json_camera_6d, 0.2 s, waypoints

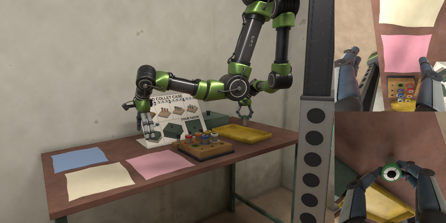R 548 42 1738, 5 98 20, 99 -3 -11, 26, tips 0 -21 144, 12 22 146, -12 22 146. L -96 83 1018, 4 98 20, -40 -16 90, 126, tips 0 75 145, 12 -74 147, -12 -74 147. Base. Camera 474, -4 -98 -20
{"right": {"position": [0.548, 0.042, 1.738], "rotation": [0.103, -0.204, 0.973, 0.993, -0.026, -0.111], "gripper": 0.026, "thumb": [0.000, -0.021, 0.144], "index": [0.012, 0.022, 0.146], "middle": [-0.012, 0.022, 0.146]}, "left": {"position": [-0.096, 0.083, 1.018], "rotation": [-0.916, 0.118, -0.384, -0.399, -0.163, 0.902], "gripper": 0.126, "thumb": [0.000, 0.075, 0.145], "index": [0.012, -0.074, 0.147], "middle": [-0.012, -0.074, 0.147]}, "base": [0.000, 0.000, 0.000]}

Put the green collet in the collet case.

{"right": {"position": [0.548, 0.041, 1.737], "rotation": [0.103, -0.205, 0.973, 0.994, -0.025, -0.111], "gripper": 0.011, "thumb": [0.000, -0.010, 0.140], "index": [0.012, 0.011, 0.143], "middle": [-0.012, 0.013, 0.143]}, "left": {"position": [-0.096, 0.083, 1.018], "rotation": [-0.916, 0.118, -0.384, -0.399, -0.163, 0.902], "gripper": 0.126, "thumb": [0.000, 0.075, 0.145], "index": [0.012, -0.074, 0.147], "middle": [-0.012, -0.074, 0.147]}, "base": [0.000, 0.000, 0.000]}
